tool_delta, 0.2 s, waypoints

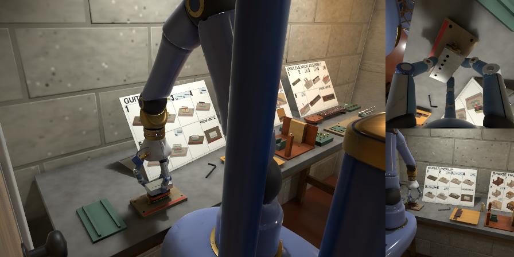R -98 464 696, 1 100 -2, -59 2 81, 49, tips 0 -35 147, 27 17 146, -25 17 145. Base. Camera 529, 1 38 92, 100 -2 0

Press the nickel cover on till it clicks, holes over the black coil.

R500500502500500500485t500510497i497492498m501494499 B500500500
